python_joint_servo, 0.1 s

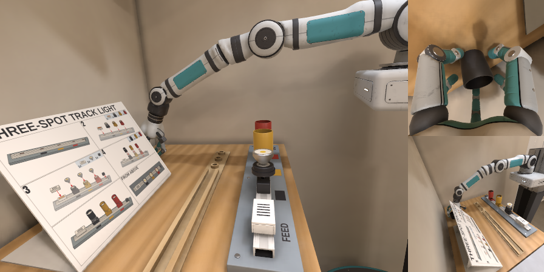R joints -8 83 34 0 39 0, 896 114 41, 42 5 -91, 90 12 42, 83, tips 0 -49 147, 47 -15 147, 29 40 147, -29 40 147, -47 -15 147. Torso joints 760. Base. Camera 268 786 318, 45 -86 -25, -89 -44 -8
arm.servo_j([-0.136, 1.442, 0.585, -0.004, 0.675, 0.003])
arm.gripper.move(0.083)
arm.move_thumb(0.000, -0.049, 0.147)
arm.move_index(0.047, -0.015, 0.147)
arm.move_middle(0.029, 0.040, 0.147)
arm.move_ring(-0.029, 0.040, 0.147)
arm.move_little(-0.047, -0.015, 0.147)
torso.move(0.760)
base.move(0.000, 0.000, 0.000)

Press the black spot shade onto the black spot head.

arm.servo_j([-0.136, 1.433, 0.601, -0.004, 0.668, 0.003])
arm.move_index(0.046, -0.015, 0.147)
